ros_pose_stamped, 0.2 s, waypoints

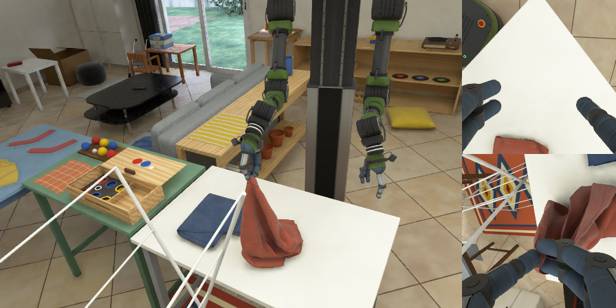R 790 -185 1146, 42 0 -91, -88 26 -41, 0, tips 0 -6 141, 12 7 144, -12 7 144. L 558 230 998, 0 0 -100, 86 50 0, 80, tips 0 49 145, 12 -48 146, -12 -48 146. Base. Camera 1729 155 1852, -79 -33 -52, -34 94 -9
right_pose: {position: {x: 0.7901, y: -0.1848, z: 1.1460}, orientation: {x: -0.594, y: 0.775, z: -0.132, w: 0.171}}
right_gripper: {position: 0.0000}
right_thumb: {thumb_x: 0.0000, thumb_y: -0.0065, thumb_z: 0.1414}
right_index: {index_x: 0.0115, index_y: 0.0066, index_z: 0.1441}
right_middle: {middle_x: -0.0115, middle_y: 0.0073, middle_z: 0.1444}
left_pose: {position: {x: 0.5578, y: 0.2296, z: 0.9979}, orientation: {x: -0.498, y: -0.867, z: 0.001, w: 0.002}}
left_gripper: {position: 0.0799}
left_thumb: {thumb_x: 0.0000, thumb_y: 0.0491, thumb_z: 0.1454}
left_index: {index_x: 0.0115, index_y: -0.0479, index_z: 0.1462}
left_middle: {middle_x: -0.0115, middle_y: -0.0479, middle_z: 0.1462}
base: {forward: 0.0000, left: 0.0000, turn_left: 0.000}

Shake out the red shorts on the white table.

right_pose: {position: {x: 0.7894, y: -0.1845, z: 1.1534}, orientation: {x: -0.594, y: 0.775, z: -0.131, w: 0.171}}
right_thumb: {thumb_x: 0.0000, thumb_y: 0.0126, thumb_z: 0.1300}
right_index: {index_x: 0.0115, index_y: -0.0089, index_z: 0.1362}
right_middle: {middle_x: -0.0115, middle_y: -0.0106, middle_z: 0.1353}
left_pose: {position: {x: 0.5577, y: 0.2297, z: 1.0048}, orientation: {x: -0.498, y: -0.867, z: 0.001, w: 0.002}}
left_gripper: {position: 0.0801}
left_index: {index_x: 0.0115, index_y: -0.0483, index_z: 0.1462}
left_middle: {middle_x: -0.0115, middle_y: -0.0483, middle_z: 0.1462}
